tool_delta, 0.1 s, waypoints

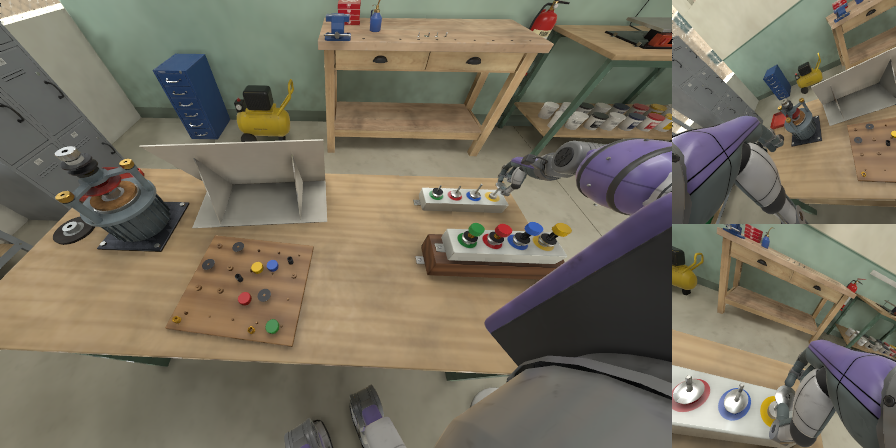R 504 484 507, -15 99 5, 30 0 95, 14, tips 16 26 107, 17 66 108, 7 44 67, -10 41 60. L -456 138 8, 0 100 0, 41 0 -91, 96, tips 15 12 123, 21 -106 124, 4 -106 125, -12 -107 122. Base. Head -24 53. Camera 567, 0 80 60, 100 0 0

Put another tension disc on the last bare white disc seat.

R499500508500500500497t499501499i500497499m500500500r500500500 L501501500500500500500 B500500500 E499500
